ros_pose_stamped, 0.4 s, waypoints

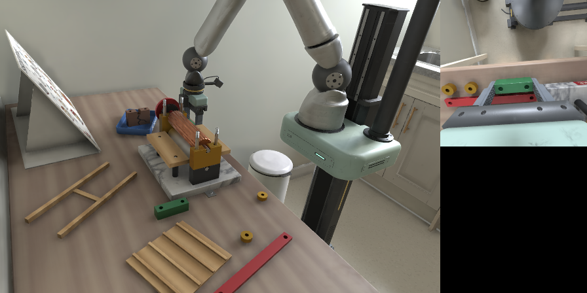R 405 -220 19, 0 0 -100, 0 100 0, 75. Base. Camera 851 637 506, -48 -72 -50, -86 51 8
pose: {position: {x: 0.4045, y: -0.2195, z: 0.0190}, orientation: {x: 0.001, y: 1.000, z: -0.002, w: 0.001}}
gripper: {position: 0.0753}
base: {forward: 0.0000, left: 0.0000, turn_left: 0.000}

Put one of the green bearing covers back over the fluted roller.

pose: {position: {x: 0.4087, y: -0.2159, z: 0.0882}, orientation: {x: -0.033, y: 0.999, z: -0.002, w: 0.002}}
gripper: {position: 0.0653}
base: {forward: 0.0000, left: 0.0002, turn_left: 0.000}
